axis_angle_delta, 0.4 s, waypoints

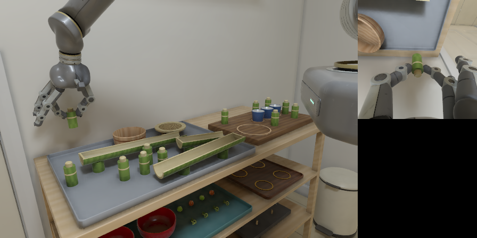R 839 -88 164, 32 -15 -94, 56 83 6, 24, tips 0 -25 175, 30 100 174, 0 23 177, -30 95 176. Base. Camera 240 514 355, 33 -90 -29, -94 -33 -4

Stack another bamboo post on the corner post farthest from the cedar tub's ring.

position: -6.7 -7.4 1.3; rotation: 0.12 0.97 -0.22 0.4; gripper: 1.0; thumb: 0.0 1.0 -0.3; index: 0.0 -0.4 0.2; middle: 0.0 -1.6 -0.6; ring: 0.0 0.0 0.0
base: 0.0 0.0 0.0
